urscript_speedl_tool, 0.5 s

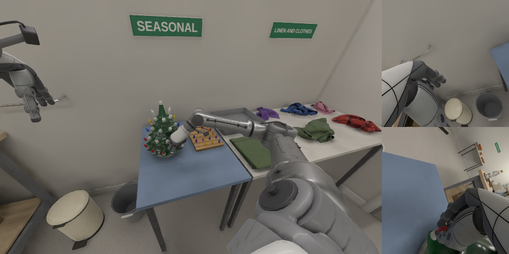R -86 491 532, -28 91 31, -73 1 -68, 5, tips 17 40 134, 26 63 135, 7 59 135, -11 45 65. L -406 148 322, 0 100 0, 61 0 -80, 104, tips 9 10 133, 25 -112 135, 6 -113 135, -11 -113 131. Base. Head -37 33. Camera 591, 0 55 84, 100 0 0

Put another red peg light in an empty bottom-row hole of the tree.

speedl(in_tool([-0.002, 0.000, 0.002, 0.00, 0.01, 0.00]), a=5) # right
rq_move(255) # right
set_thumb([0.000, 0.005, -0.002]) # right
set_index([0.000, -0.003, -0.001]) # right
set_middle([0.000, -0.004, -0.003]) # right
set_ring([0.000, 0.002, -0.005]) # right
speedl(in_tool([0.000, 0.000, 0.000, 0.00, 0.00, 0.00]), a=5) # left
rq_move(0) # left
set_thumb([0.000, 0.000, 0.000]) # left
set_index([0.000, 0.000, 0.000]) # left
set_middle([0.000, 0.000, 0.000]) # left
set_ring([0.000, 0.000, 0.000]) # left
set_base([0.000, 0.000, 0.000])
set_head([0.00, 0.00])
